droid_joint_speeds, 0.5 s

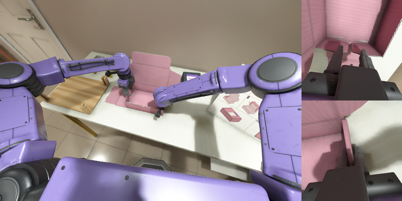R joints 114 6 47 104 -89 -67 128, 513 -37 34, 49 -13 -86, -12 -99 8, 16. L joints 104 42 65 95 -53 -89 -23, 526 196 81, -2 0 -100, -99 14 2, 41. Torso joints 714. Base. Head 7 56. Camera 115 8 618, 55 7 -83, 12 -99 0

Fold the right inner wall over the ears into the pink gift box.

[-0.05, -0.03, -0.04, -0.04, -0.05, 0.04, 0.02, 0.88, 0.00, 0.00, 0.00, -0.01, 0.00, 0.00, -0.01, 0.55, -0.001, 0.000, 0.000, -0.002, 0.00, 0.00]
